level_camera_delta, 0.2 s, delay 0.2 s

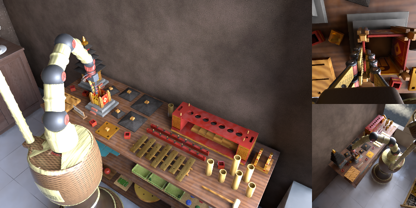R -490 1295 1584, 0 100 0, 83 0 -56, 4. Base. Camera 1422, -1 67 74, 100 2 0

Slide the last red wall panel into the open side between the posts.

R501501499500500500513 B500500500
